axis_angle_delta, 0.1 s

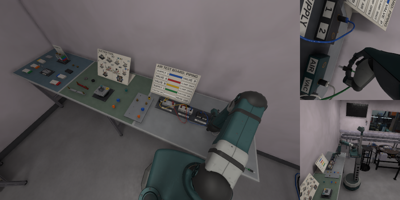R 609 -226 970, 45 -76 -47, 88 47 9, 2, tips 18 33 107, 22 55 109, 6 45 62. Base. Head 18 55. Camera 9 196 1800, 55 18 -82, 31 -95 0

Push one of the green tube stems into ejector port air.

position: -0.9 -0.4 -1.2; rotation: -0.38 -0.92 -0.11 4.6; gripper: 0.0; thumb: 0.0 0.9 -0.6; index: -0.1 -1.1 -0.7; middle: 0.0 0.0 0.0
base: 0.0 0.0 0.0
